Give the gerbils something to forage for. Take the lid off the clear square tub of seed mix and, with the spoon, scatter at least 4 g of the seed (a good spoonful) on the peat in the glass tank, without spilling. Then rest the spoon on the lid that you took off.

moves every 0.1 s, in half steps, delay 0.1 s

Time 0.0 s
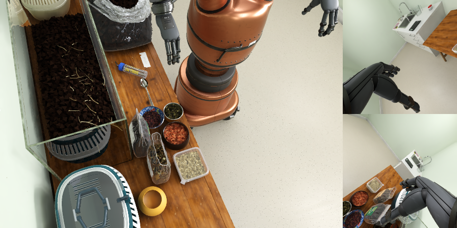C560 R509663403500600500536500407081t513490603i518589604m503590605r489590602e517588493 L621646423500600500464500593081t513510603i518411604m503411605r489410602e641586517

hold
R500502500 L500502500
R500508500e500510500 L500508500e500510500
R500518500e500520500 L500518500e500520500
R500528500e500530502 L500528502e500530502
R500534500e500536502 L500534502e500536502
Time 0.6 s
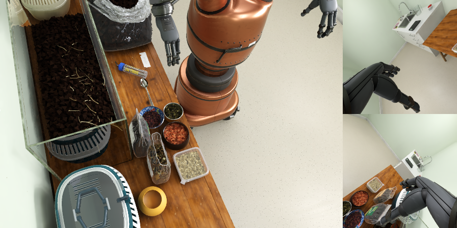C560 R509666403500600500536500407081t513490603i518589604m503590605r489590602e517592493 L621649422500600500464500593081t513510603i518411604m503411605r489410602e641590517

R500542502e500542500 L500542500e500542500
R500550502e500544498 L500550500e500544498
R500552500e500544496 L500552500e500544498
R500548500e500542498 L502548500e500542500
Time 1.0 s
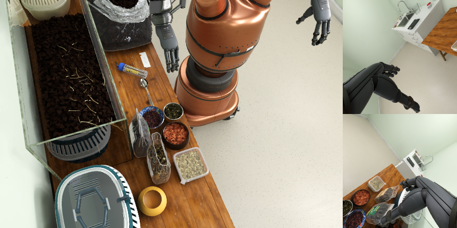C560 R509676403500600500536500407081t513490603i518589604m503590605r489590602e517601493 L621659423500600500464500593081t513510603i518411604m503411605r489410602e641599517

R500540500e500542500 L500540500e500542500
R500542500e500542500 L500542502e500542500
R500540502e500542500 L500540502e500542500
R500540502e500542500 L500540500e500542500
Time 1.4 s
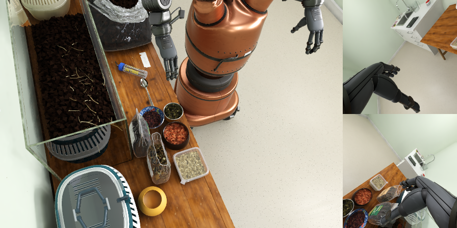C560 R509686403501600500536500407081t513490603i518589604m503590605r489590602e517610493 L621669423500600500464500593081t513510603i518411604m503411605r489410602e641608517

R500542500e500542500 L500542500e500542500
R500542500e500542500 L500542500e500542500
R500542500e500542500 L500542500e500542500
R500540500e500542500 L500540500e500542500
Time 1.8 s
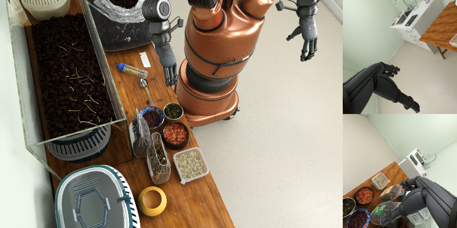C560 R509695403501600500536500407081t513490603i518589604m503590605r489590602e517620493 L621678423500600500464500593081t513510603i518411604m503411605r489410602e641618517

R500540500e500542500 L500540500e500542500
R500540502e500542502 L500538500e500542500
R500540502e500542502 L500540500e500542500
R500540500e500542500 L500542502e500542500
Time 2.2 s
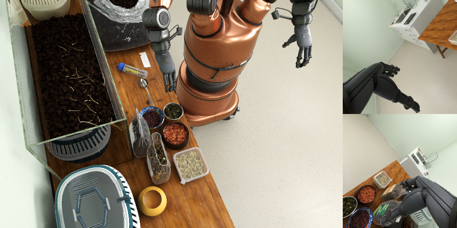C560 R509704403501600500536500407081t513490603i518589604m503590605r489590602e517629493 L621687422500600500464500593081t513510603i518411604m503411605r489410602e641627517

R500542500e500542500 L500542502e500542500
R500540500e500542500 L500540500e500542500
R500540500e500542500 L500540500e500542500
R500542500e500542500 L500542500e500542500
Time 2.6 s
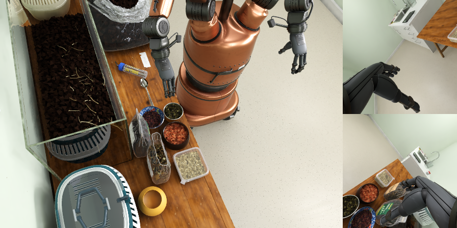C560 R509713403500600500536500407081t513490603i518589604m503590605r489590602e517638493 L621696423500600500464500593081t513510603i518411604m503411605r489410602e641636517

R500542500e500542500 L500542500e500542500
R500542500e500542500 L500542500e500542500
R500540500e500542500 L500540500e500542500
R500536502e500540502 L500536500e500542502
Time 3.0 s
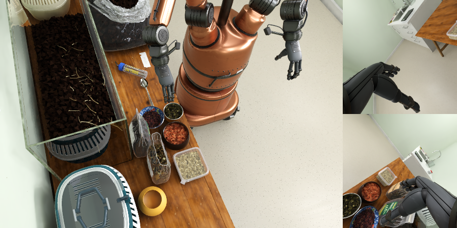C560 R509722403500600500536500407081t513490603i518589604m503590605r489590602e517647493 L621705422500600500464500593081t513510603i518411604m503411605r489410602e641645517

R500528502e502540506 L500528502e500542502
R500518500e502528504 L500518502e500528502
R500508500e500512500 Le500512500
hold
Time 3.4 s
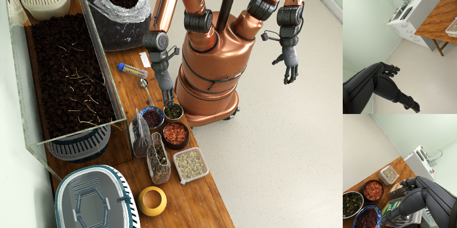C560 R509728403501600500536500407081t513490603i518589604m503590605r489590602e517653494 L621710423500600500464500593081t513510603i518411604m503411605r489410602e641651517

hold
hold
L500502500
hold
Rt500498500i500502499m500501500
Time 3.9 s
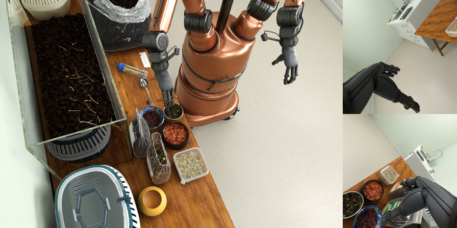C560 R509728403501600500536500407081t513490603i518589604m503590605r489590602e517653493 L621710422500600500464500593081t513510603i518411604m503411605r489410602e641651517

Rt500493497i500509496m500505498r500503499
Rt498486493i500515491m500511494r500509495
Rt500483488i500521486m500517488r500514491
Rt499486489i500514490m500513490r500515489
Ri500509491m500509492
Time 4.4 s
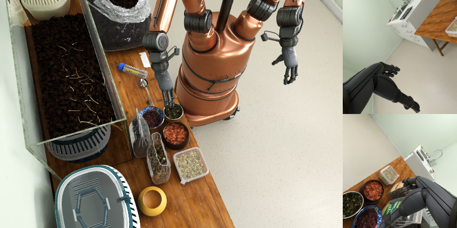C560 R509728403501600500536500407081t512474595i518604597m503603597r489600596e517653493 L621710423500600500464500593081t513510603i518411604m503411605r489410602e641651517

Rt500496496i500506494m500506495r500508494
Rt501498498i500504495r500505496
Ri500501498
R505502494500506500500
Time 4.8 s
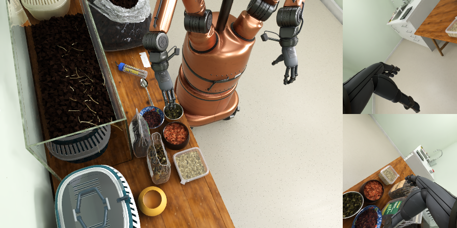C560 R509728403500600500536500407081t512469589i518611590m503610591r489610588e517653493 L621710423500600500464500593081t513510603i518411604m503411605r489410602e641651517

R513506485500514500500
R522512476500524500500
R529516465500532500500
R533518461500536498500
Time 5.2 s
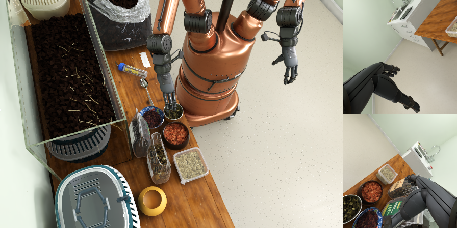C560 R512730399501600501523500403081t513469589i518610590m503611591r489611588e517653491 L621710423500600500464500593081t513510603i518411604m503411605r489410602e641651517

R537518459498538498500
R535518459498540498500
R535518459498540498500
R535518459498540500500
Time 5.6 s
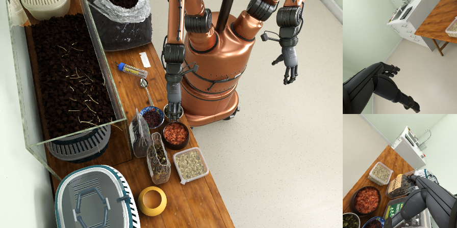C560 R520734390502600500495500400081t513469589i518610590m503611591r489611588e518655484 L621710423500600500464500593081t513510603i518411604m503411605r489410602e641651517

R535518459498540500500e528510452
R533516457498538500500
R535516457496538498500
R533520459498540498500
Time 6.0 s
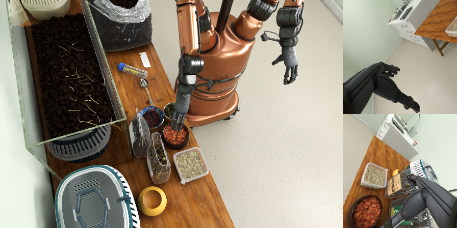C560 R528738381502600499468500405081t513469589i518610590m503611591r489611588e524658473 L621710423500600500464500593081t513510603i518411604m503411605r489410602e641651517

R533522459498540498500
R531526457498538498500
R528530456498538498500
R524534454498538500500
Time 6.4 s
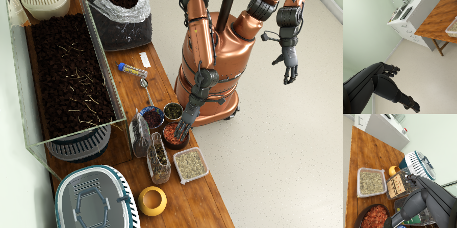C560 R534743373503600498445499417081t513469589i518610590m503611591r489611588e531661464 L621710423500600500464500593081t513510603i518411604m503411605r489410602e641651517

R522542452500538500500
R518550448500538498500
R514556445498538498500
R510562445498538500500
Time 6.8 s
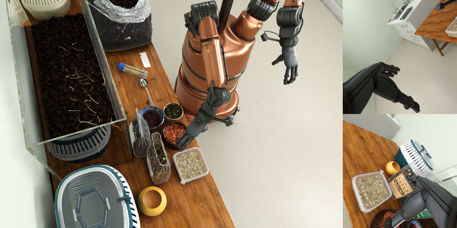C560 R539754361502600497421500439081t513469589i518610590m503611591r489611588e543676446 L621710422500600500464500593081t513510603i518411604m503411605r489410602e641651517

R507566443498538500500
R506558451498532500500
R505544463498524500500
R502524480498514498500
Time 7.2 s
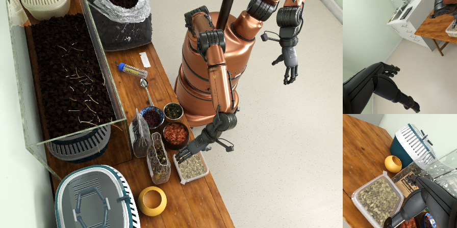C560 R540767350501600496408500461081t513469589i518610590m503611591r489611588e551696435 L621711422500600500464500593081t513510603i518411604m503411605r489410602e641651517

hold
R500498498500500500500
R500498500
hold
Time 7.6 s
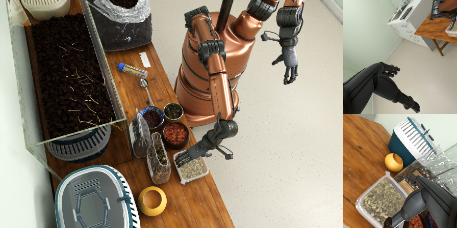C560 R540769348502600496406500465081t513469589i518610590m503611591r489611588e551699434 L621710423500600500464500593081t513510603i518411604m503411605r489410602e641651517

R498506500
R498516500
R498526500500498500500
R498532500
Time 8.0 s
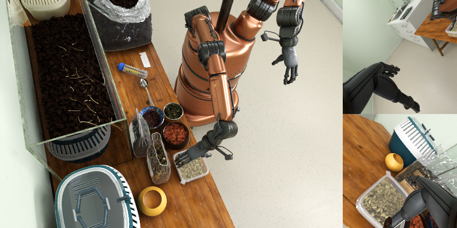C560 R540771348502600496407500465081t513469589i518610590m503611591r489611588e551700433 L621710423500600500464500593081t513510603i518411604m503411605r489410602e641651517

R498532500
R500528500
R500520498
R500514500
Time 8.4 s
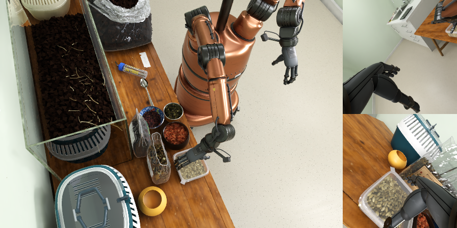C560 R540778348502600496407500464081t513469589i518610590m503611591r489611588e552703432 L621710422500600500464500593081t513510603i518411604m503411605r489410602e641651517

R500506500
hold
Rm500499501
hold
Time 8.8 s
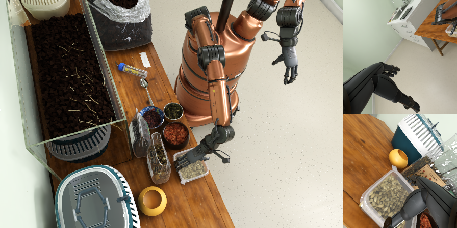C560 R540779348502600496407500464081t513469589i518611589m503612590r489611588e552704432 L621710423500600500464500593081t513510603i518411604m503411605r489410602e641651517

Rt500501501r500498502
Rt500505505r500495504
Rt500504504r500495504
Rt500504503r500500499
Rt500500499i500499501r500499500
Rt500501500i500497502m500498501r500499501
Rt500502501i500496502m500497501r500499501
Rt500503502i500496502
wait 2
R502504502502488500500
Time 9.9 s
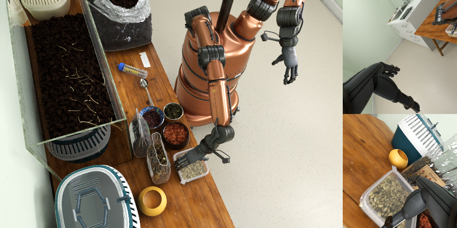C560 R540779348502600496407500464081t513472592i518609590m503610590r489610589e552704432 L621710423500600500464500593081t513510603i518411604m503411605r489410602e641651517

R500506500502478500500
R500506500502474502500
R500506500502472502500t497503502
R500506500504470502500
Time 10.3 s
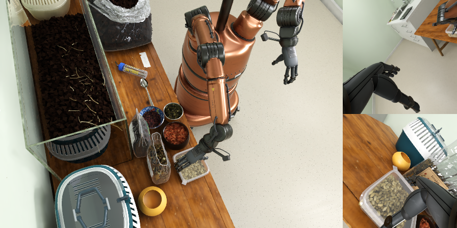C560 R540779348501600496412500453081t515472591i517609590m503610590r489610589e550701433 L621710423500600500464500593081t513510603i518411604m503411605r489410602e641651517

R500506502504472500500t496503502i502497502m501499501
R500506502502472502500t495503502
R500504500502470502500
R498504500502470502500
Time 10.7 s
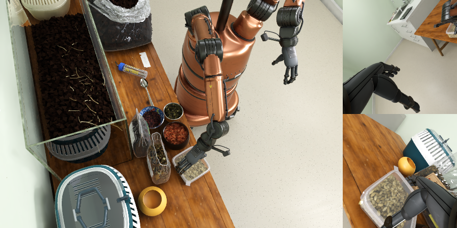C560 R540779348501600498424500435081t514471591i517609589m503610591r489609589e547696435 L621710423500600500464500593081t513510603i518411604m503411605r489410602e641651517

R498506502502472502500
R498506502502472502500
R498506502502470502500
R498506500502470500500
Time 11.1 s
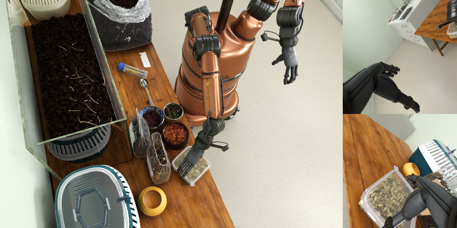C560 R540779349500600500439500421081t513471591i517609589m503610591r489609589e544693436 L621710423500600500464500593081t513510603i518411604m503411605r489410602e641651517

R500506500500470500500
R498506502500470502500
R500506502502472502500t497505503i502497503m501500500
R498506502502472502500
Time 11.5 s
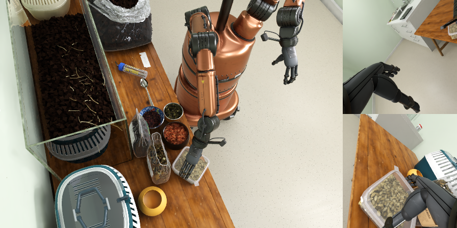C560 R540779349500600500456500410081t513471591i517609589m503610591r489609589e540691437 L621710423500600500464500593081t513510603i518411604m503411605r489410602e641651517

R498506502500470502500e466498505
R498506502500470502500
R496506500500470500500
R496506500500472500500
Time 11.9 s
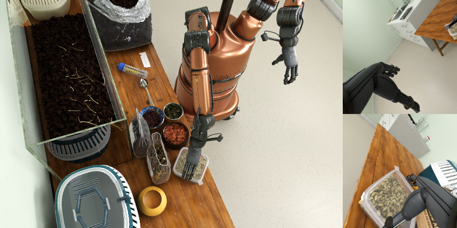C560 R540779349499600500475500403081t513471591i518610590m504610591r489609589e533691438 L621710423500600500464500593081t513510603i518411604m503411605r489410602e641651517

R496508502500472502500
R498508502500470502500
R498508502502470500500
R496508502502470500500
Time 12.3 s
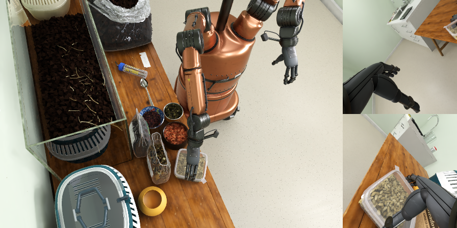C560 R540779349499600500495500400081t513471591i518610590m504610591r489609589e526693439 L621710423500600500464500593081t513510603i518411604m503411605r489410602e641651517

R496510502500470500500
R498510502500472500500t497505504i502496503m499500500
R498510502500472500500
R496510502500470500500
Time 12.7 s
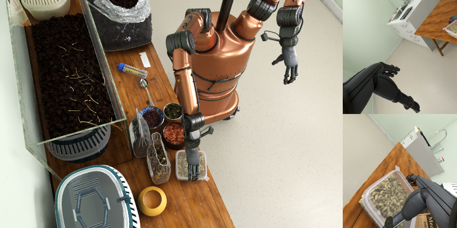C560 R540779349500600500514500401081t513471591i517611589m503610591r489609589e517697439 L621710423500600500464500593081t513510603i518411604m503411605r489410602e641651517

R496510502502470500500m500498501
R496510502502470500500
R496510502500470500500
R496510502500470500500
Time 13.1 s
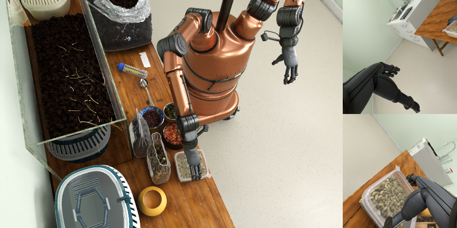C560 R540779349500600500534500406081t513470591i517611589m503610591r489609589e510703440 L621710423500600500464500593081t513510603i518411604m503411605r489410602e641651517

R496510502502470500500
R496510502502470500500
R496510504500472500500
R496510504500482500500
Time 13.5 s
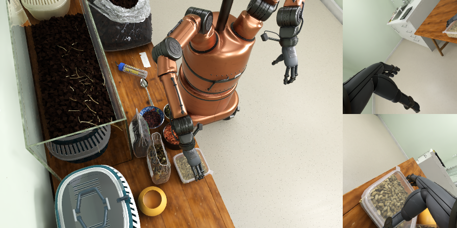C560 R540779349501600500552500414081t513470591i518611589m503610591r489609589e507710440 L621710423500600500464500593081t513510603i518411604m503411605r489410602e641651517

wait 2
Rt498505503i502497502m501500500
R498508500t499502501i501499501m501500500
R498506500t500499499i500500501m499500500r500501499
R500502500i500500501m499500500
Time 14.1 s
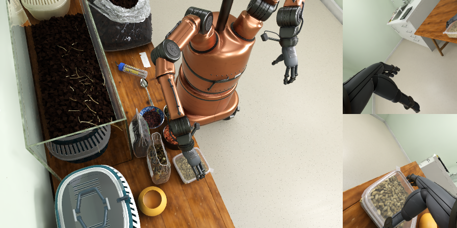C560 R540779350501600501555500417081t514469590i518612589m503610591r489610589e506711440 L621710423500600500464500593081t513510603i518411604m503411605r489410602e641651517

R500500500t499500500
R500496500i500499500
R500486500
R502474498i500499500
R506460498500504500500
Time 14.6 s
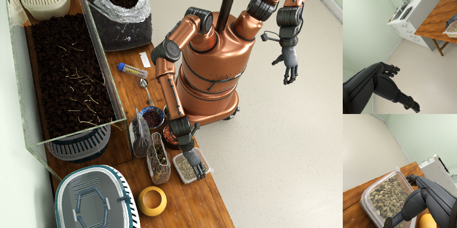C560 R540777349501600500556500417081t513469590i517611589m503610591r489610588e507710440 L621710422500600500464500593081t513510603i518411604m503411605r489410602e641651517

R510452495500512500500m501500500r500501500
R515464493500524500500t500499499m501501500
R523482492500532500500e526466498
R525492492498534500500
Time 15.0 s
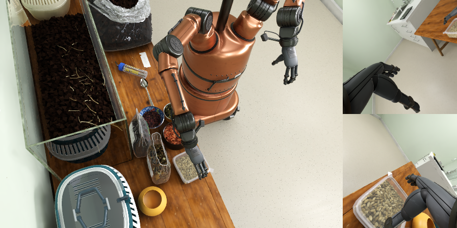C560 R543769348501600501545500411081t513469589i517611589m503610591r489611588e511702440 L621710423500600500464500593081t513510603i518411604m503411605r489410602e641651517

R523496490498536500500
R523496490498536500500
R523496492500536500500
R523494492500536500500
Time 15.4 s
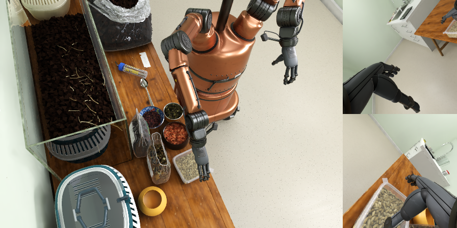C560 R548769346501600500521500402081t513469589i517611589m504611591r489611588e520695439 L621710422500600500464500593081t513510603i518411604m503411605r489410602e641651517

R523494492498536500500
R523494490498536500500
R523496490498536500500
R525496492500536500500
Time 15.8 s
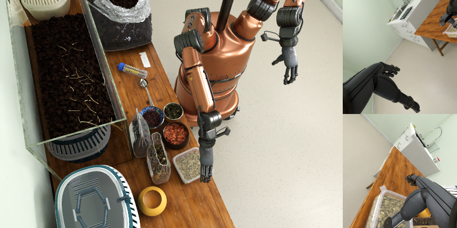C560 R553768344500600500494500400081t513469589i517611589m504611591r489611588e532692437 L621710423500600500464500593081t513510603i518411604m503411605r489410602e641651517

R523496492500534500500
R519496492498528500500
R514498495498520500500
R508498499500510500500
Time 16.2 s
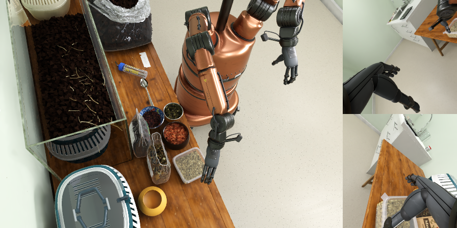C560 R558768342500600500472500404081t513469589i517611589m504611591r489611588e541693436 L621710422500600500464500593081t513510603i518411604m503411605r489410602e641651517

hold
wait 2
Rt500501501i500498502m500499500
Rt500504505i498494506m499484506r500492504
Rt501511510i497487511m500450502r500461509
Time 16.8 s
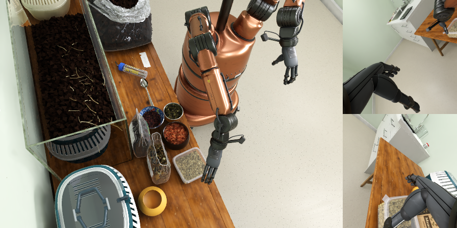C560 R558768342500600500469500405081t513469589i517610590m504610591r489611588e541693436 L621710422500600500464500593081t513510603i518411604m503411605r489410602e641651517

Rt502516511i496485510m501433482r501431490
Rt501516509i497483509m502445468r502434470
Rt500512506r503461462
hold
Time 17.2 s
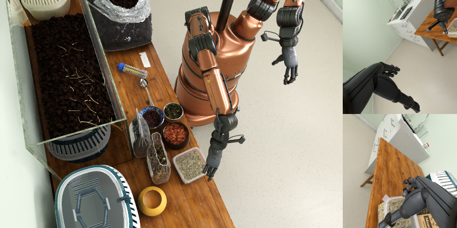C560 R558768342500600500469500405070t514485601i513593602m504541573r491539575e541693436 L621710422500600500464500593081t513510603i518411604m503411605r489410602e641651517

Rt499503501m500498495
Rm500499497r500499495
hold
hold
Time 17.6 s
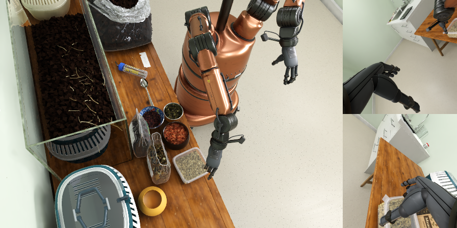C560 R558768342500600500469500405061t513490603i513589604m505537564r491534557e541693436 L621710422500600500464500593081t513510603i518411604m503411605r489410602e641651517

hold
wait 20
R500504500t500516502i500483502
R502512500t500517502i500482502
R502520498500498500500t500515501i500484501
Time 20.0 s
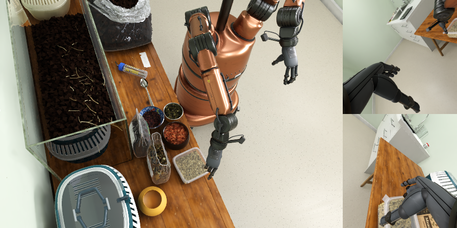C560 R558768342500600500469500405050t513496604i513580605m505537563r491533556e541694435 L621710423500600500464500593081t513510603i518411604m503411605r489410602e641651517

R504524498t500510500i500489500
R502526500500498502500t500511500i500489500
R504524500t500505500i500496500m500500499r500500499
R502524500500498500500t501515498i501487498m500500498r500500498
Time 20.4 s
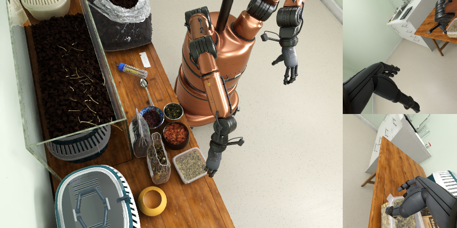C560 R559774342500600500470500404027t513512605i513564606m505537563r491533556e543697434 L621710422500600500464500593081t513510603i518411604m503411605r489410602e641651517

R500522500t500503500i500498500m501500500r501500500
R498520500t500503500m500500501
R498518500m500500501r500500501
R498514500
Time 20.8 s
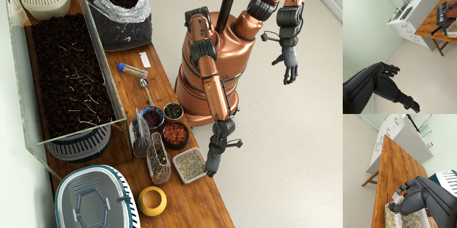C560 R559778342500600500471500404018t513518605i513560605m505537562r492533555e543699433 L621710422500600500464500593081t513510603i518411604m503411605r489410602e641651517

R498510500
hold
hold
hold
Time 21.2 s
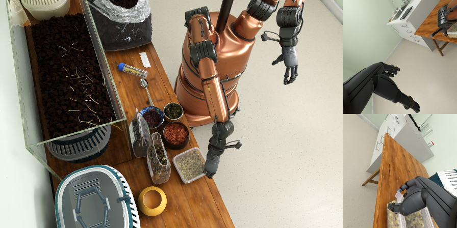C560 R559780342500600500471500404019t513518605i513562606m505537563r491533556e543700433 L621710422500600500464500593081t513510603i518411604m503411605r489410602e641651517

hold
hold
R500498502
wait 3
Rt500506500i500494500
hold
Rt500506500i500494500
